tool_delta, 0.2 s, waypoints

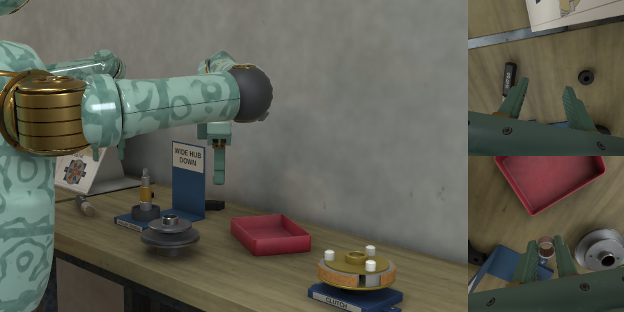R -25 342 1516, 0 100 0, -1 0 -100, 23. L -299 360 1806, 0 100 0, 93 0 38, 50. Base. Camera 472, 0 19 98, 100 -1 0

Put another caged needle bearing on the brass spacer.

R411454477501500499492 L500500500500500500500 B500500500
